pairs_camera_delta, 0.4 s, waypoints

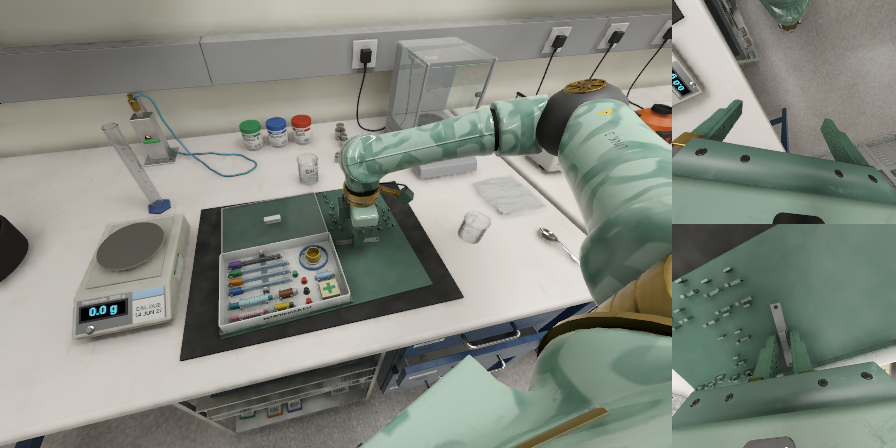R 50 30 632, 1 68 73, 12 73 -68, 18. L -462 234 153, 1 68 73, -38 68 -63, 110. Base. Camera 509, 0 -68 -73

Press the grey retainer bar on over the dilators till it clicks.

R: position x=+0 y=-1 z=+0 grip=-18 | L: position x=+0 y=+0 z=+0 | base forward=+0 left=+0 turn_left=+0.0
